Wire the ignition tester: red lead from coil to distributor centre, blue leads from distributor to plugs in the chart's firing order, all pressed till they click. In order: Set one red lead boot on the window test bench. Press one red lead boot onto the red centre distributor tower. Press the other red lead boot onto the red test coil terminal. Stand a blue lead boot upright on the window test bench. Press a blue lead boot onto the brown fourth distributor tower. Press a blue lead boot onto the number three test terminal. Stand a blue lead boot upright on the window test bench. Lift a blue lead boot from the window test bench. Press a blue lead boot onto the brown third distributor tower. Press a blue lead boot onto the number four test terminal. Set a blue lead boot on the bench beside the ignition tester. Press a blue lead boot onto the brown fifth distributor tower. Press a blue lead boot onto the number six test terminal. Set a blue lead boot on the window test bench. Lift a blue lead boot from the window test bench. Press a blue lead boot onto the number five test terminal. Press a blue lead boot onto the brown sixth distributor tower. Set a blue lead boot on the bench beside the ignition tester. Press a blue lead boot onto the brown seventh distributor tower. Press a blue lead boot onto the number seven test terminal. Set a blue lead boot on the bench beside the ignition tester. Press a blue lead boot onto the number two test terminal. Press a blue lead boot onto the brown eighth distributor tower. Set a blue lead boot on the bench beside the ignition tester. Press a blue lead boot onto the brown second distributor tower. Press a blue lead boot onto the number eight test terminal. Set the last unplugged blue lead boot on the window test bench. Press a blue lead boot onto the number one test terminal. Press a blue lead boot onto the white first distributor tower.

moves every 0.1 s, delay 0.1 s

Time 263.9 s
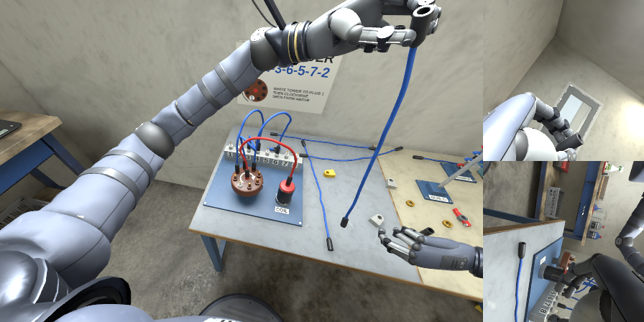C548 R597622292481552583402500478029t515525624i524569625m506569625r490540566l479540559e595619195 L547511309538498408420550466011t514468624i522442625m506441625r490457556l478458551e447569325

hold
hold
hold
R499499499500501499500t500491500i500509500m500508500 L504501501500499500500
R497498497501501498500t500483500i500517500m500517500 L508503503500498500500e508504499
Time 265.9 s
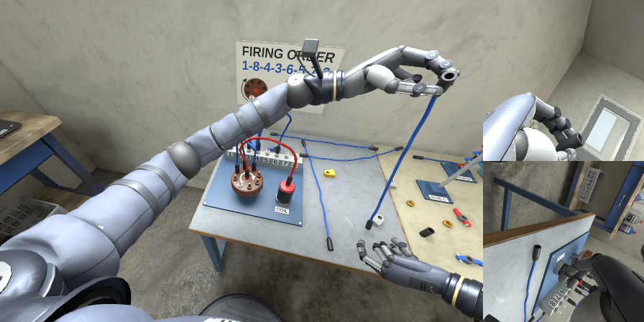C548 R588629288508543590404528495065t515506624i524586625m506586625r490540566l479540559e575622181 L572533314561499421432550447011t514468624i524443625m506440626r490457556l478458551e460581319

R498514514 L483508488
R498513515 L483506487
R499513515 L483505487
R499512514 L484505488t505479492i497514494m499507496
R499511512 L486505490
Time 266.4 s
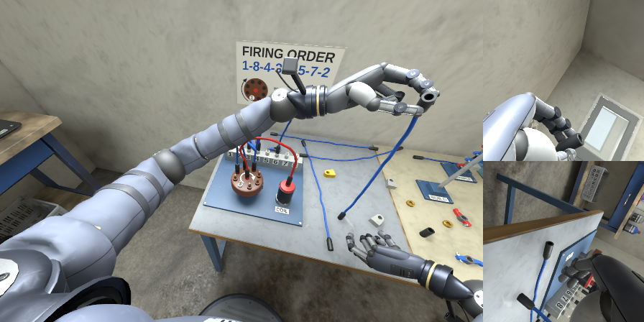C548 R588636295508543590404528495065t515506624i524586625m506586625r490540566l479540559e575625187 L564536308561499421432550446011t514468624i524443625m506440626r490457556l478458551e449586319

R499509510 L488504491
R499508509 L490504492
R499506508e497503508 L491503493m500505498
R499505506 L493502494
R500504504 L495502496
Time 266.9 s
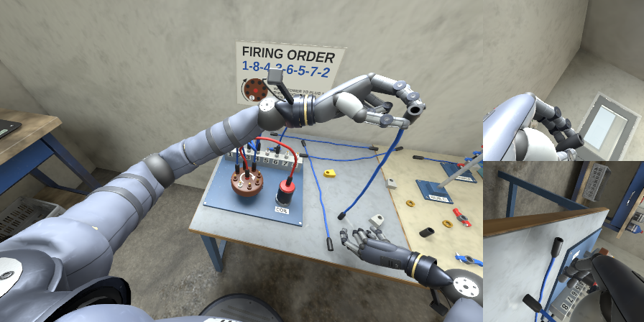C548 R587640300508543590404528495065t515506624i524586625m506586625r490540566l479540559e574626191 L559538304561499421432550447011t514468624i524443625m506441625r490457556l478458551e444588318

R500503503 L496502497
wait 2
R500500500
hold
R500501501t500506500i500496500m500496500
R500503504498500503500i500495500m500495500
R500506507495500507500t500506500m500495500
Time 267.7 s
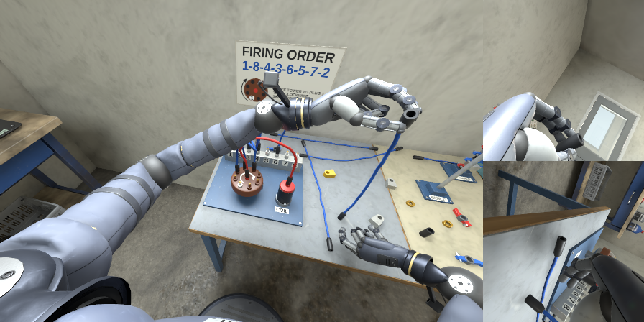C548 R587641301508543590404528495061t515509624i524584625m506585625r490540566l479540559e575627193 L558539304561499421431550447011t514468624i524443625m506441625r490457556l478458551e443589317

R500510512491500511500t500505500i500495500m500495500
R500512516489500513500t500504500i500495500m500495500
R500513518490500513500t500504500i500495500m500495500
R499512519491500512500t500504500i500495500m500495500
R499510521494500508500t500504500i500495500m500495500
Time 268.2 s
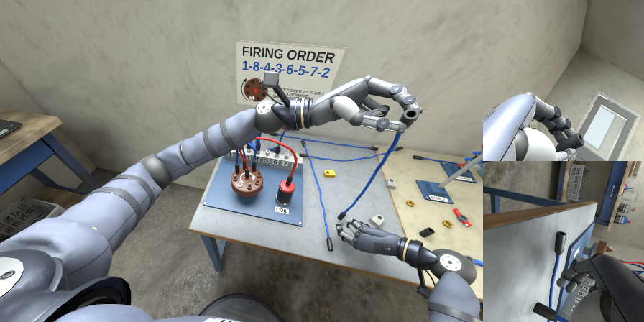C548 R587648308497557582400506492046t515516624i524577626m506577625r490540566l479540559e580628206 L558539304561499421431550447011t514468624i524443625m506441625r490457556l478458551e443589317

R499508521496500505500t500504500i500494500m500495500
R498506518t500504500i500494500m500495500
R499503513t499504500i500494500m500495500
R499501507t499504500i500494500m500495500 Lt506478493m499506498
Rt500504500i500494500m500495500
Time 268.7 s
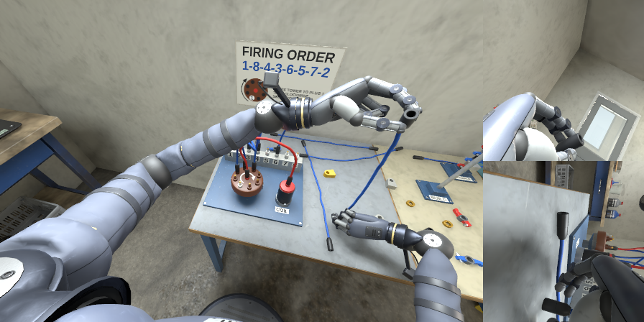C548 R586651318493561579400499492032t515522624i524568626m506569625r490540566l479540559e582628214 L558539304561499421431550447011t514468624i524443625m506441625r490457556l478458551e443589317

Rt500504500i500494500m500495500
Rt500504500i500494500m500495500
Rt500504500i500494500m500495500
Rt500505500i500494500m500495500
Rt500505500i499494500m500495500
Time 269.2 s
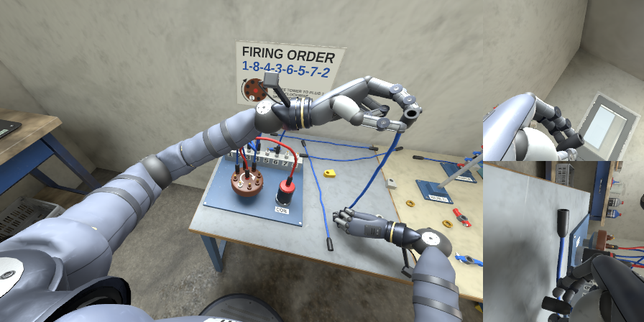C548 R586651318493561579400499492018t515527624i524559626m506561625r490540566l479540559e582628214 L558539304561499421431550447011t515468625i524443625m506441625r490457556l478458551e443589317

Rt500505500i499494500m500495500
Rt500499500i499499499m500495500
Rt500502500i500498499m500499500
Rt501510498i499494498m500498499r500500499
Rt502518495i499492497m500496497r500500497l500500497
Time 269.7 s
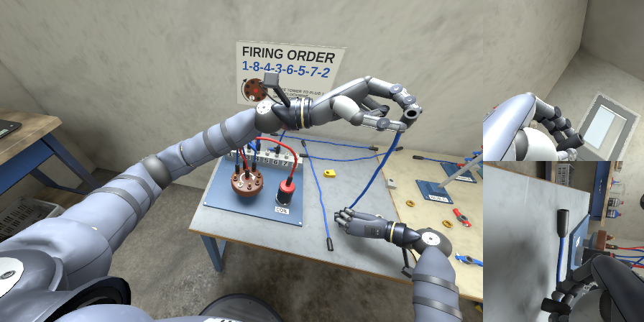C548 R586651318493561579400499492013t515528625i524556626m506557626r490540566l479540559e582628214 L558539304561499421431550447011t515468625i524443625m506441625r490457556l478458551e443589317

Rt502521493i498490496m500493496
Rr500500497
Ri497489496m499491496r500500497l501501498
Rr500500497l501501498
Rr500500497l501501498
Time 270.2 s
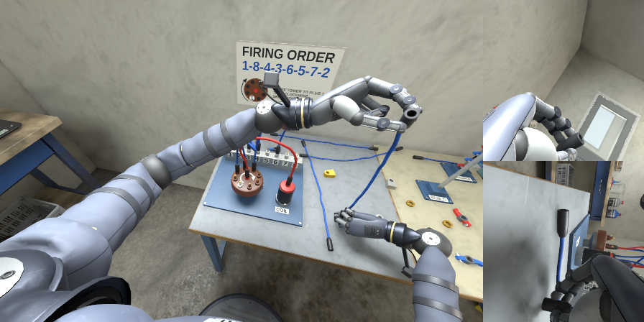C548 R586651318493561579400499492010t514531624i524555626m506557625r490540562l479540556e582628214 L558539304561499421431550447011t515468625i524443625m506441625r490457556l478458551e443589317

Rt503519494r500500497l500500498
hold
R500497500r500501497l500500498e498501502 L500502500501500501500
R501493500 L500505500504501502500t504478492i496515494m500505498
R501489501500499500500 L499507500507502502500e498494503
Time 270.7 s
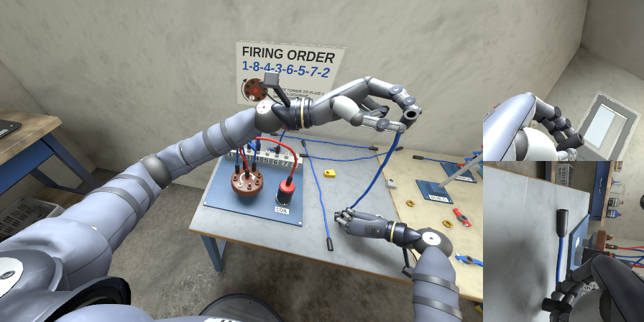C548 R586650318493561579400499492010t515531624i524555626m506556625r491541557l479541552e582628215 L558540303560502420431550448011t515468625i524443625m506441625r490457556l478458551e442588318

R501486502r499501499l500501499 L499509499509503502500
R501485502500498500500 L499510499510503502500
R502485503501497499500 L498511498512504502500
R503488503501497499500r500502499 L498510498513505501500
R503492504500497500500 L497507497513506499500
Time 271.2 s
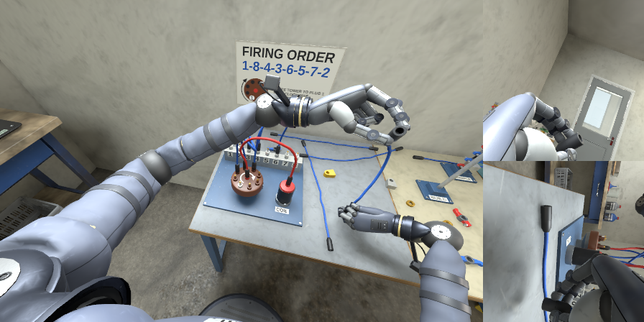C548 R587642319490561579401500487010t515531624i524555626m506556625r490543556l478542551e585626217 L557546303554521418426558466011t514468624i523443625m506441625r490457556l478458551e443586319

R504496504500496500500 L497505497512506497500
R504498505501496499500 L497503497512506496500
R503501505501496499500 L497503497511505496500
R503502504501496499500 L496503495511505496500
R504502505501496499500 L495504495512506496500e504497501
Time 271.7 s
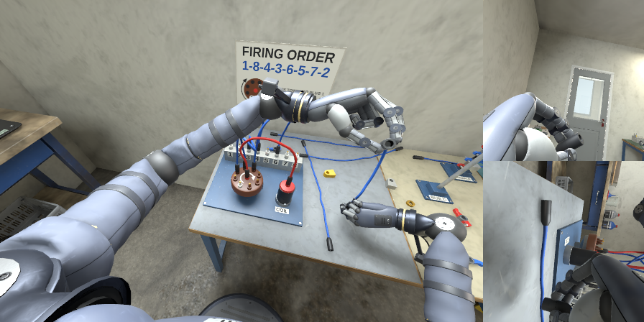C548 R589642321485560579402501481010t515531624i524555626m506556625r490543556l478542551e589625222 L555549301548534419428567485011t514468624i523443625m506441625r490457556l478458551e447586319

R504502505500496500500 L494505494512506495500e504497501
R503502506500496500500 L494508492512506496500
R503502506500497499500 L494510491513505497500
R503501506500497499500 L493512490514505497500
R503500505500497499500 L493515488515504497500
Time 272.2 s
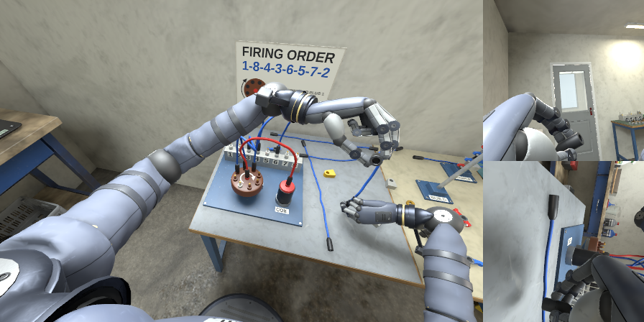C548 R591644325480560577403502474010t515531624i524555626m506556625r490543556l478542551e591623227 L551554297543550425433573510011t514468624i523443625m506441625r490457556l478458551e448585319

R502499505501497499500 L492518487516503498500
R502498505501497499500 L492519486516503499500
R502498506500497499500 L491521485517503499500
R502497506 L491522484517502500500e488495503
R502497506500498500500 L492524484517502500500e486495503
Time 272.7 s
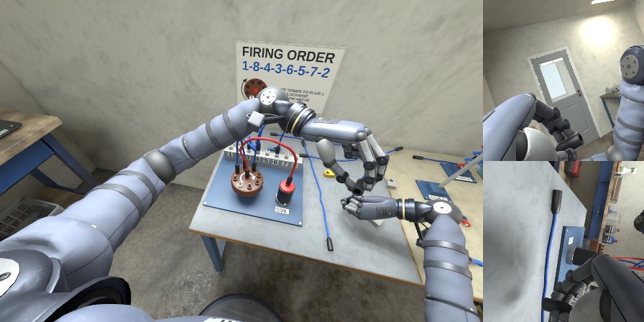C548 R592643328477560577405503469010t515531624i524555626m506556625r490543556l478542551e593621231 L547566290541569441436568535011t514468624i523443625m506441625r490457556l478458551e444585319

R502497506500498499500 L492525484518501500500
R502497506500498499500 L492527484518500499500
R502497507501497499500 L493528485518500499500
R502497507501497499500 L495530487518499500500
R503497508500496499500 L497532490518497500500
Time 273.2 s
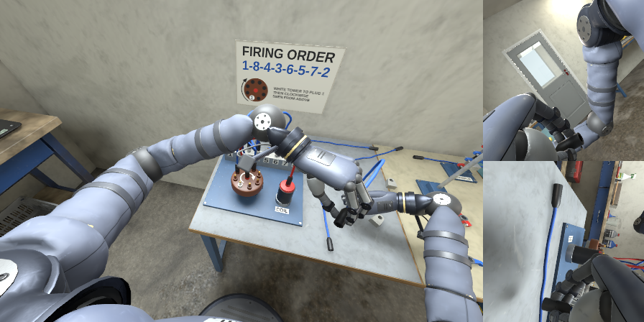C548 R593641331475560576406505465010t515531624i524555626m506556625r490543556l478542551e595618236 L543581283542585467436553556011t514468624i523443625m506441625r490457556l478458551e437584320

R504497510500496499500 L501535493518496500500
R505495513500496499500 L504537496517495500500
R504492515499496498500 L507539500516494500500
R504488517497496496500 L509542503516493501500e502504498
R503483520495498495500 L510543506516492501500e505507497
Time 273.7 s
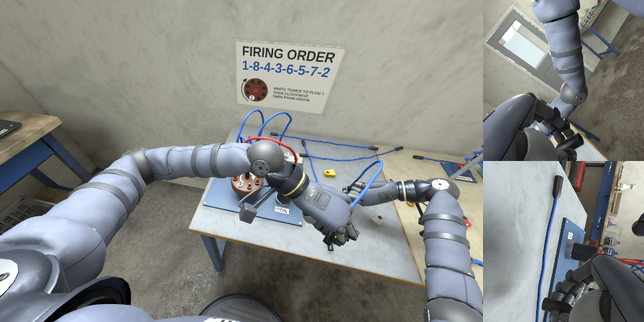C548 R595638338471562573410507458010t515531624i524555626m506556625r490543556l478542551e598612247 L546602283543590499430534563011t514468624i523443625m506441625r490457556l478458551e435585319

R502477522494500495500 L512543508516493501500
R501473523494501495500 L513542511516493501500t504479493i498515494
R501471524495501494500 L513540513517493501500
R500472523497500495500 L513539514518493500500
R501474520499499497500 L513538515518493499500
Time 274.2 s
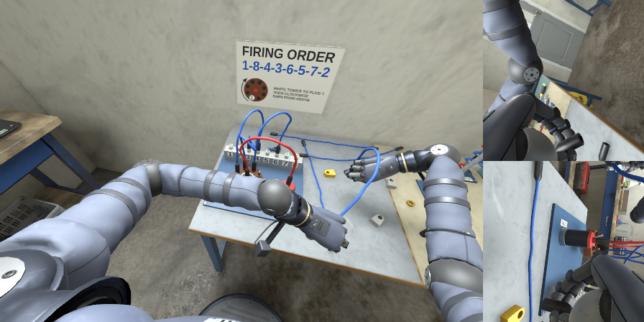C548 R596624351477571566411512457010t515531624i524555626m506556625r490543556l478542551e600600262 L553625290540586532422514560011t514468625i523443625m506441625r490457556l478458551e441594314

R502478517502497499500 L512539516516494499500
R503482516505495500500 L511540516514494499500
R503485513506494501500 L509539514512494499500
R502488510506495502500 L507535510509495499500
R502491507505496502500 L505528506506497500500
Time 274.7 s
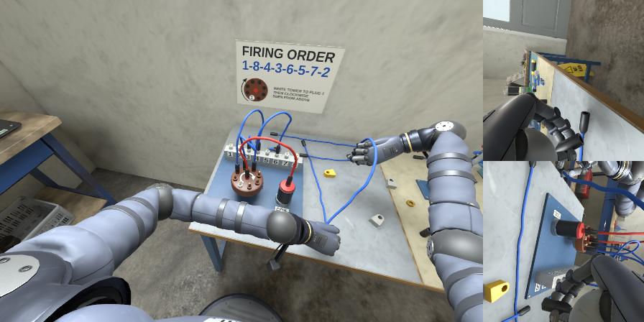C548 R597615359471566569414515451010t515531624i524555626m506556625r490543556l478542551e600591270 L558645298536575555416501553011t514468625i523443625m506441625r490457556l478458551e444607304

R501493505504497502500 L503522504504499500500
R501495503 L501513502
R500498501 L500505500
hold
hold
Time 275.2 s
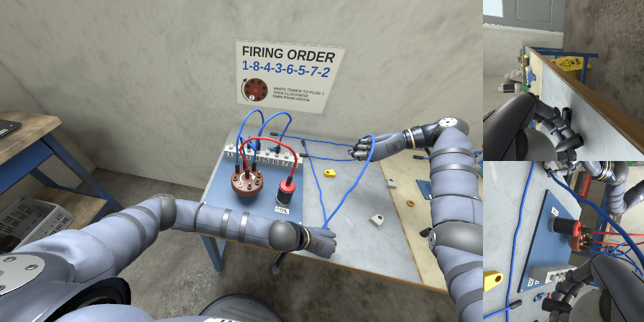C548 R598613360468563571415515449010t515531624i524555626m506556625r490543556l478542551e600588272 L559651299536573558415500553011t514468625i523443625m506441625r490457556l478458551e445610302

Lt504481494i498513495
Lt502491498i499506498m500502499
Lt500501500i500499500m500499500
Lt500502500i499498500m500498500
Lt500502500i500497500m500497500
Lt500503500i500496500m500496500
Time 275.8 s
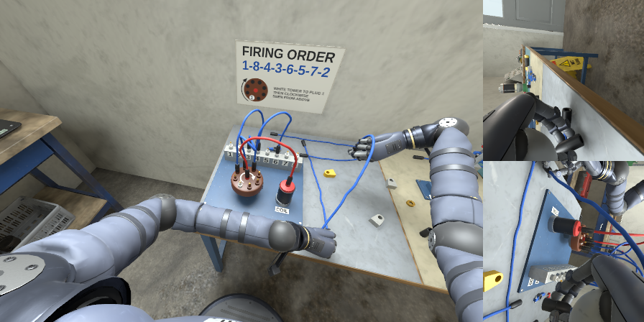C548 R598613360469563571415515449010t515531624i524555626m506556625r490543556l478542551e600588272 L559651299536573558415500553015t513471625i523441626m506439625r490457556l478458551e445610302

Lt501508500i500489500m500491500r500501502l500501501
Lt501515500i500482500m500484500r500502506l501502505
Lt501516500i500480500m500482500r500501504l501503505
Lr500503504l500501504
Lr500502504l500500503
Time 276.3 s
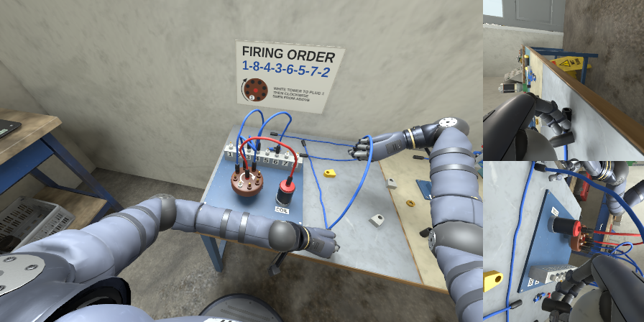C548 R598613360468563571415515449010t515531624i524555626m506556625r490543556l478542551e600588272 L559651299536573558415500553050t514486625i523421626m506421626r490459560l478460555e445610302

Ll500500503
hold
Lr500500502
Lr500499502l501500501
hold
L499499500499499500500i501499500
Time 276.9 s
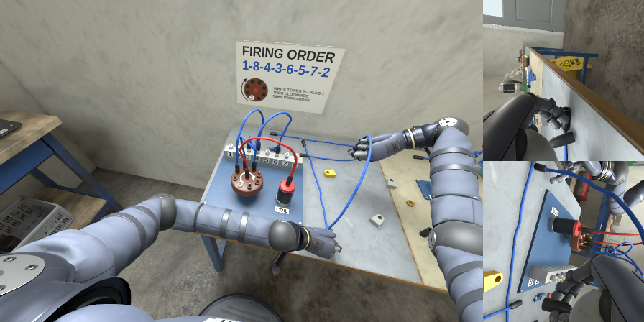C548 R598613360468563571415515449010t515531624i524555626m506556625r490543556l478542551e600588272 L559651299536573558415500553057t514489625i523418626m506417625r490460566l479460559e445610302

L498496499497499501500
L497492498495500503500
L495488497493500504500l500501500
L494485496492500505500i499500500
L493484496491500506500
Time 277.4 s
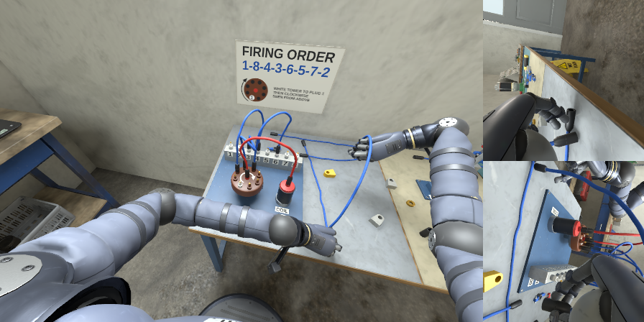C548 R598613360468563571415515449010t515531624i524555626m506556625r490543556l478542551e600588272 L557647298531581551415500552057t514489625i524417626m506417625r490460566l479461559e445606306

L494484496490500506500
L495487497491500505500
L496489498494500504500
L497494499496500502500
L499498499498500501500
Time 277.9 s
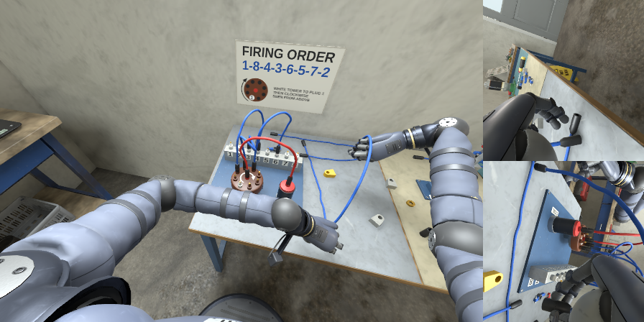C548 R598613360468563571415515449010t515531624i524555626m506556625r490543556l478542551e600588272 L554641296524589539415500552057t514489625i523417626m506417625r490460566l479461559e446600310

hold
hold
L507504501501501504500i500501500m500502500
L515509502501502507500t501497500i500505500m500505500
L521514504501502510500
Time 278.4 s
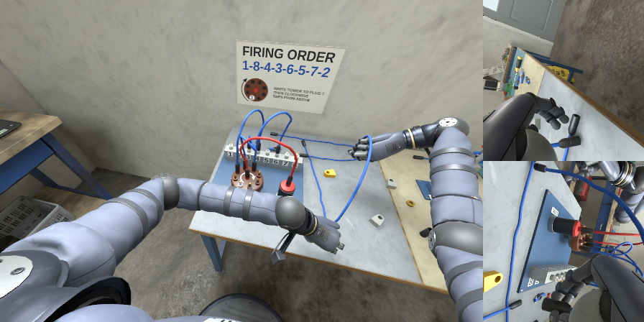C548 R598612360469563571415515449010t515531624i524555626m506556625r490543556l478542551e600588272 L557643296520590539416495553055t515489625i523418626m506419625r490460566l479461559e452598311

L523516507500502510500t500496500i500505500m500505500
L520515510500502507500t500496500i500505500m500505500
L513513512500501504500t500496500i500505500m500505500
L507509510t500496500i500505500m500505500
L502509511t500495500i500498501m500505500
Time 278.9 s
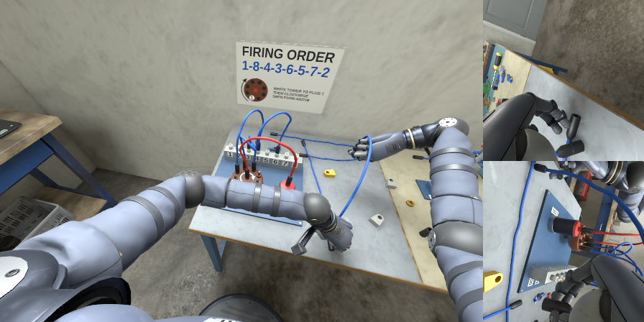C548 R598612360469563571415515449010t515531624i524555626m506556625r490543556l478542551e600588273 L566648300511592538418487556040t515483625i524428625m506427625r490460566l479461559e465596311

L501509510t500495500i500496501m500505500
L500509509502499501500t500494500m500505500
Lt500494500m500505500
Lt500494500m501505500
Lt500494499m501505500
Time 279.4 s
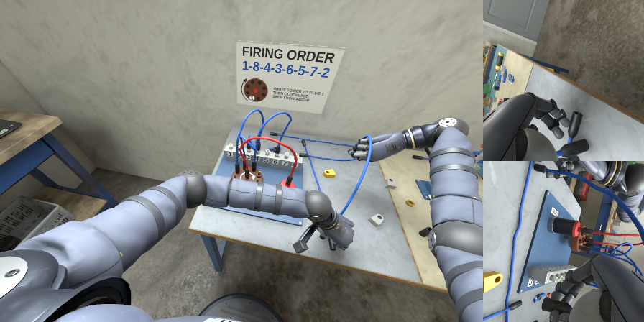C548 R598612360468563571415515449010t515531624i524555626m506556625r490543556l478542551e600588273 L567648301512592538418488556031t515475625i523422625m506435626r490460566l479461559e465596311

Lt500494500i501500500m500505500
Lt500495500i501500500m500506500
Lt500496500m500506500
Lt500495500m500506500
Lt500497499i500502500m500502499
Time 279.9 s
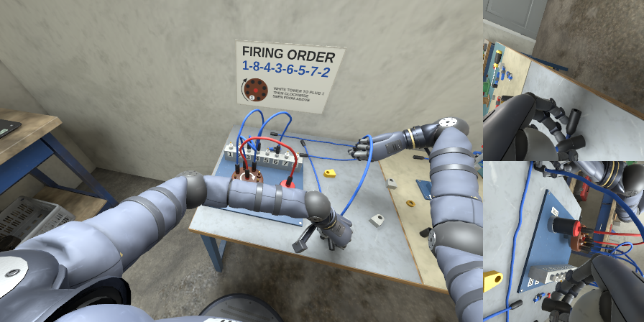C548 R598612360468563571415515449010t515531624i524555626m506556625r490543556l478542551e600588272 L566650302511591539418486556024t515469625i523418626m507442626r490460566l479461559e465596310

Lt500491497i500505499m499504497r500500498l500499499
Lt501484494i500508499m499507495r500500497l501500497
Lt501482494i500509499m499509496l501499497
Lr500500497
Lr500500497l501500498
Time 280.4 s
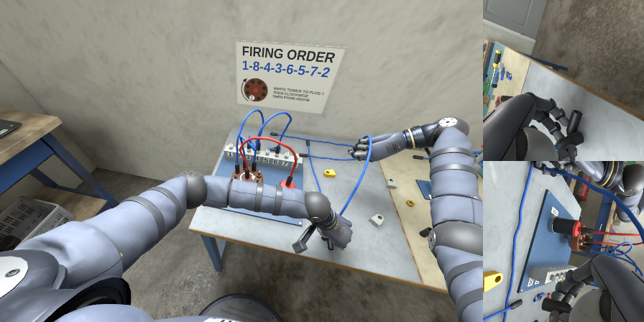C548 R598612360468563571415515449010t515531624i524555626m506556625r490543556l478542551e600588272 L566650302511591539418486556017t517464623i523422625m506440626r490460563l479460556e465596310

Ll500500498
Lr500500497l500500498
hold
Lr500499497l500499498
L500500500500500500500
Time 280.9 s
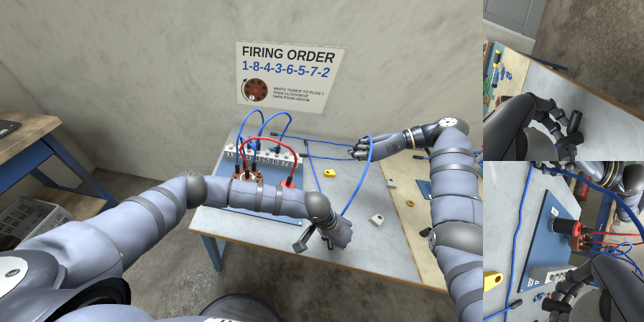C548 R598612360468563571415515449010t515531624i524555626m506556625r490543556l478542551e600588272 L566650302511591539418486556017t517464623i523422625m506440626r490460559l479460553e465596310

hold
Li500506500m500511495r500499498l500499498
hold
L500500500
Lm500512495r499499499
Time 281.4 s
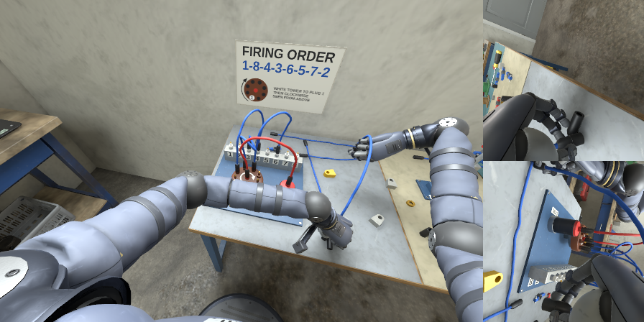C548 R598612360468563571415515449010t515531624i524555626m506556625r490543556l478542551e600588272 L567650302511591539418486556016t517464623i523424625m506440626r490459556l478458551e465596310

hold
hold
Li500505499r500499500
Lt498495498i500502500m499504497r500500501l500501501
Lt498512501i500497500m500489499r500501506l501501503
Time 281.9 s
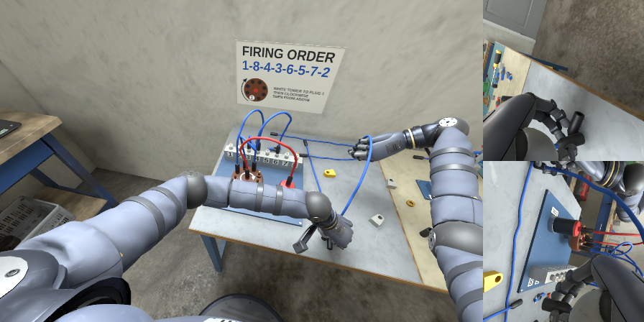C548 R598613360468563571415515449010t515531624i524555626m506556625r490543556l478542551e600588272 L567649302511591539418486556017t518464623i523425625m507440626r490458556l478459551e465596310

Lt497524501i501493500m500482499r500503506l501502507
Lt498525500i501493500m500478499r500501508l500501505
Lt499517500i501494500
Lt500506500i500497500m499493500l500500502
Li500499500
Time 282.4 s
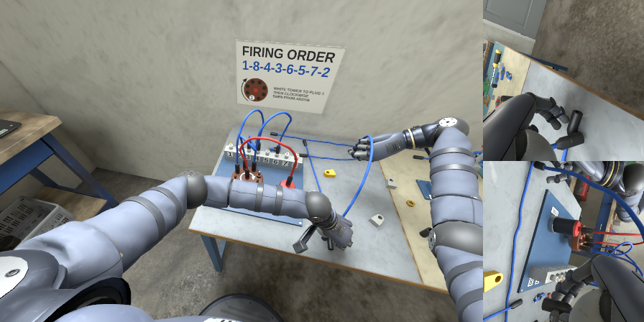C548 R598613360468563571415515449010t515531624i524555626m506556625r490543556l478542551e600588272 L567650302511591539418486556058t515490624i524416625m506417625r490459565l478460557e465596310

Li500501500r500500501
Ll501500501
hold
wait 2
L497498500
L495495500500500501500
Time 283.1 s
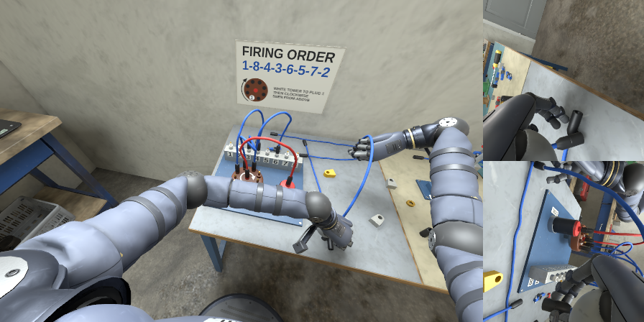C548 R598613360468563571415515449010t515531624i524555626m506556625r490543556l478542551e600588272 L566650302511591539418486556057t515489624i524417625m506417625r490459566l479461559e465596310

L493489498
L493483496
L493479495
L493478494
L494482495
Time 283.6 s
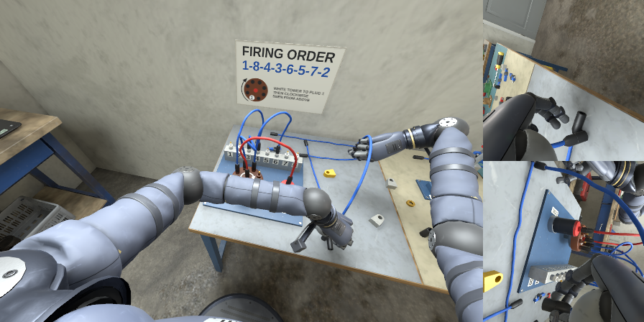C548 R598613360468563571415515449010t515531624i524555626m506556625r490543556l478542551e600588272 L563642300510591539418485556057t515489624i524417625m506417625r490459566l479461559e462593313

L495487497
L498493499
hold
L500500500
hold
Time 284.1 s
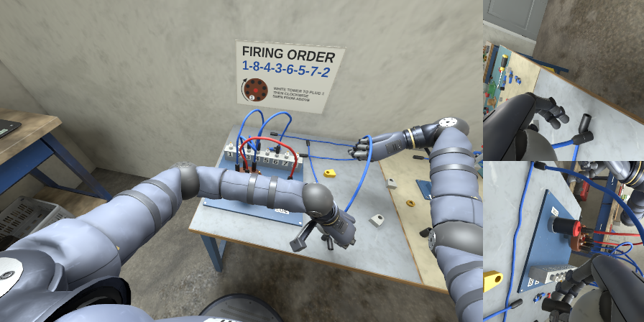C548 R598613360468563571415515449010t515531624i524555626m506556625r490543556l478542551e600588272 L561637299510592539418485556057t515489624i524417625m506417625r490459566l479461559e461591314

L500502499t500496500i500505500m500504500
L504509499499499501500t500495500m500505500
L507517498497499503500i500505500m500505500
L510524500496500504500t500496500i500505500m500505500
L511527503496500503500t500496500i500505500m500505500
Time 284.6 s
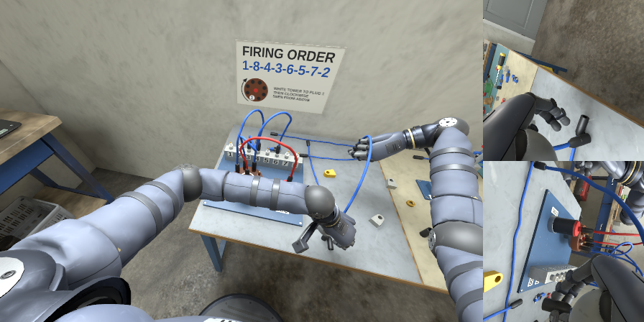C548 R598613360468563571415515449010t515531624i524555626m506556625r490543556l478542551e600588272 L563642298507593536418485555048t515485625i524422625m506422625r490459566l479461559e465593311

L508522507t500496500i500505500m500505500
L504514507t500496500i500505500m500505500
L500509506t500496500i500499501m500505500
Lt500496500m500505500
L497507505t500495500m500505500
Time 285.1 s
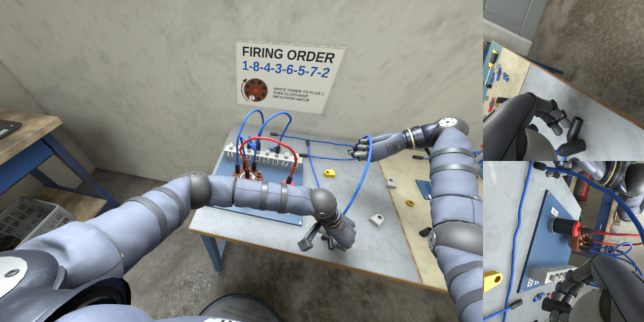C548 R598612360469563571415515449010t515531624i524555626m506556625r490543556l478542551e600588273 L567649300507594533418486556037t515479625i524423626m506429625r490459566l479461559e468595310

Lt500495500i500502499m500505500
L497503502501500502500t500495500m500505500
Lt500495500i500501500m500505500
Lt500495500i501500500m501505500
Lt500495500m501505500
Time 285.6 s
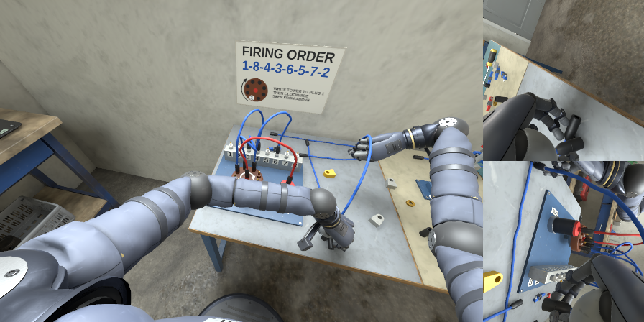C548 R598612360468563571415515449010t515531624i524555626m506556625r490543556l478542551e600588272 L567650301506594533418485556027t515472625i523421625m506437626r490459566l479461559e468595310

Lt500496500m500505500
Lt500495500i500500501m500506500
Lt500499499m500501499
Lt500493498i500504500m500504498r500500499
Lr500500497l500500498
